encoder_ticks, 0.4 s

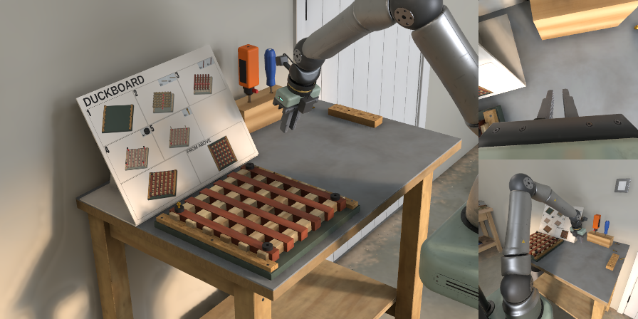R joints -38 29 -44 107 29 34 -9, 596 21 65, 33 -6 -94, -20 -98 -1, 16. Torso joints 412. Base. Camera -463 1446 897, 58 -67 -46, -77 -64 -4
1615,2381,1551,3264,2377,2438,1951,16,412,0,0,2048

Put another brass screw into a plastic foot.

1789,2469,1542,3138,2405,2609,1926,16,414,0,0,2048
